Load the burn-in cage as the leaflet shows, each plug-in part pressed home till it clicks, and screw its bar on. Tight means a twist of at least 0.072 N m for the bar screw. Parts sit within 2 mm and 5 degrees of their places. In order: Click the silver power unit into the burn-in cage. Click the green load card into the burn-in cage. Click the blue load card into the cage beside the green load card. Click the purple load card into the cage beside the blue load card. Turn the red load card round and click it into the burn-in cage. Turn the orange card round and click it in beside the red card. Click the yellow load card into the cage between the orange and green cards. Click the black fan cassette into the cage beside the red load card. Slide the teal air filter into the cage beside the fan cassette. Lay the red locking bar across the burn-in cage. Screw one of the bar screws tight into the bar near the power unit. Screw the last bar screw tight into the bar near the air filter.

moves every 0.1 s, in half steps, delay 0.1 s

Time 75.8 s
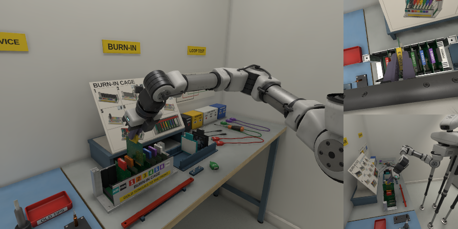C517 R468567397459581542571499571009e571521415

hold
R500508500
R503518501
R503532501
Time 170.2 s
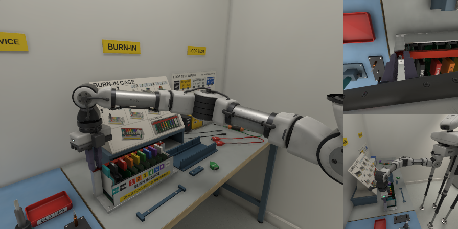C517 R440587380500600500528500596014e529539395

R500500500500374500500
R499500498501376502500
R500500500499376503500
R500500500499374503500
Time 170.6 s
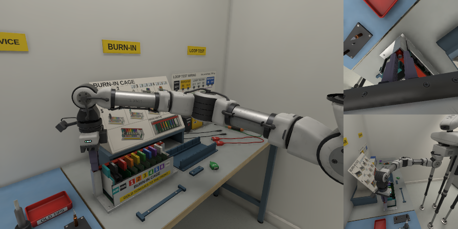C517 R440587380500600500454500589014e528539395

R500500500500374500500
R500500500500374500500
R500500500500374500500
R500500500499374503500
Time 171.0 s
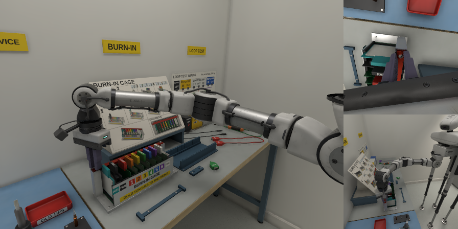C517 R440587380500600500401500510014e528539395

R500500500499376503500
R500500500499376503500
R500500500500374500500
R500500500500374500500
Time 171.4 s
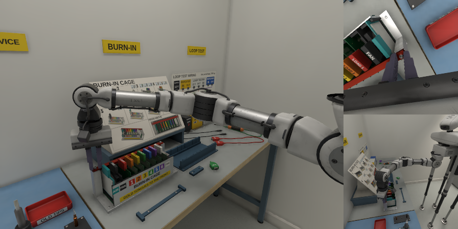C517 R440587380500600500421500439014e528539396

R500500500501374502500
R500500500499384503500
R500500500500424500500
R500500500500468500500e500508500
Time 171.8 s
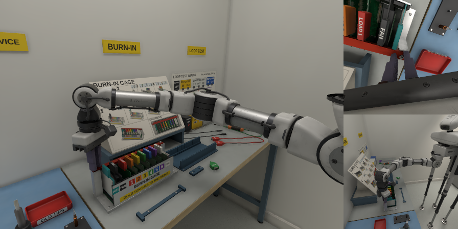C517 R440587380500600500492500400014e528539395

hold
hold
R500500500500500500486
hold
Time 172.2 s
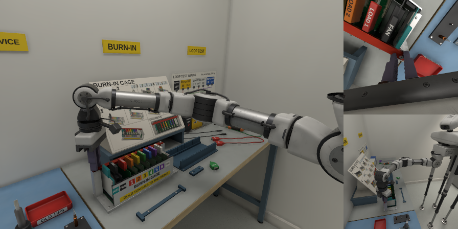C517 R440587380500600500498500400014e528540396

hold
hold
hold
hold
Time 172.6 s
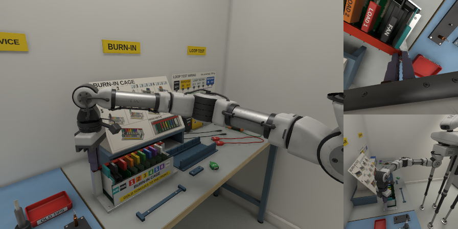C517 R440587380500600499498499400008e528540395

R501500502500510500500
R499500503502550499500
R499500503502594499500
R499500503501620497500
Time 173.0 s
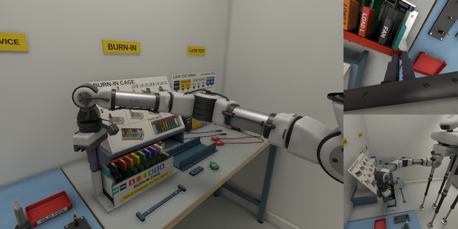C517 R440587380500600500457500409008e528540395

R499500503502626499500
R500500504502626499500
R500500504502626499500
R500500504501628497500
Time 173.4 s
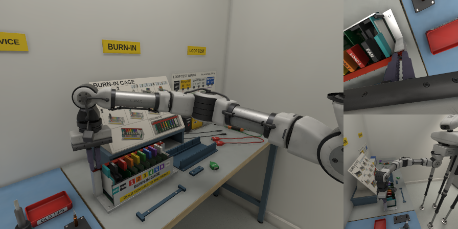C517 R440587379500600500407500464008e528539395

R502500504501628497500
R502500504501628497500e500506500
R502500504501628497500
R502500504501628497500
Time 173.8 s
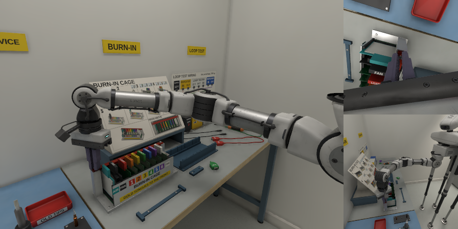C517 R440587379500600499413500549008e528540395

R502500504501626497500
R502500504501626497500
R504500503501628497500
R504500503501628497500
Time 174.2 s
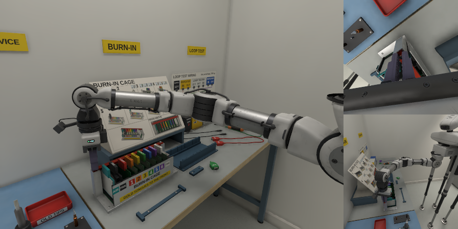C517 R439587380499600500493500600008e528539395

R504500503501626497500
R504500503500626496500
R504500503500628496500e499504498
R504500503501628497500
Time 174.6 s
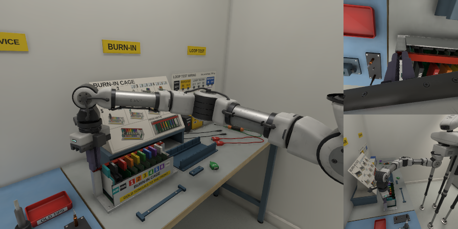C517 R440587380500600500564500577008e528539395

R503500501501626497500
R503500501501626497500
R503500501499628498500
R503500501499628498500
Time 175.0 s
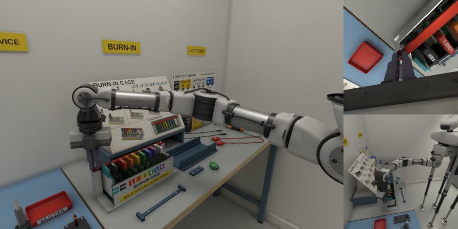C517 R440587380499600500600501499008e529539396

R503500501498626496500
R503500501500624496500e496504497
R501500502501616497500
R501500502501578497500
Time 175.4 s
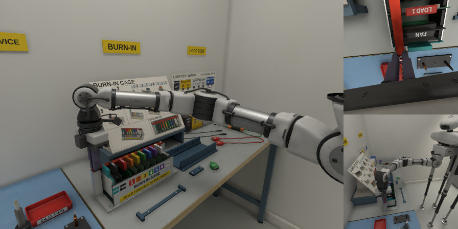C517 R440587380500600500559500419008e528539396

hold
R501500502500506500500
hold
hold
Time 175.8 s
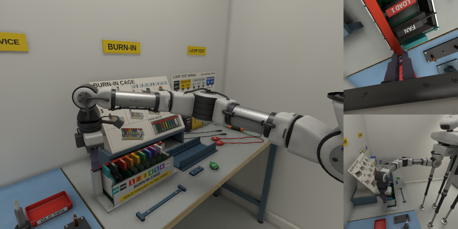C517 R440587380500600500553500415008e528539396

R501500502500500500510
R501498502500498500506
hold
R500498500
hold
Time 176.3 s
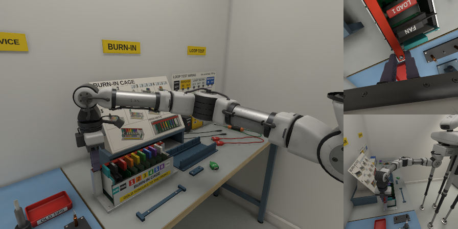C517 R440587380500600500554500416018e529539396

hold
R500500500500492500500
R500500500500452500500
R500500500500408500500
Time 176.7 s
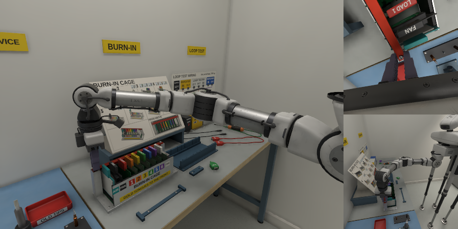C517 R440587380500600500563500423014e529539396

R500500500501380502500
R500500500501374502500
R500500500499374503500
R500500500498376501500
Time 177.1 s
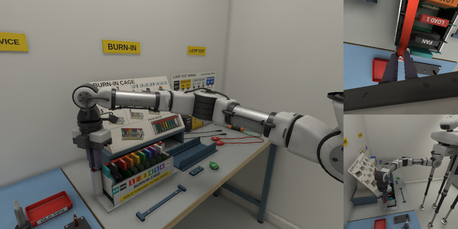C517 R440587380500600500599500486014e528539396

R500502500501376502500
R500502500501374502500
R500500500501374502500
R500500500498374501500e496508497
